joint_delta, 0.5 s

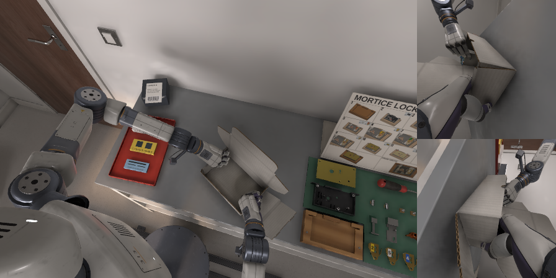R joints -9 33 -20 121 32 -33 -70, 489 -156 53, 82 -10 -56, 15 99 5, 0, tips 14 39 124, 17 50 125, 6 45 63, -10 43 56, -22 42 51. L joints 66 44 -100 104 49 -20 -31, 527 63 30, 59 -8 -80, 13 99 0, 4, tips 15 -41 122, 21 -60 124, 3 -60 125, -12 -60 121, -27 -61 109. Torso joints 777. Base. Camera 246 -159 946, 31 31 -90, 65 -76 -4

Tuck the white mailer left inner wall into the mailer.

R504498496493501496500500t501495500i500506500m500500500r500500500l500500500 L380512597508316508545496t504474487i500512495m501509496r500504499l500501500 B500500500
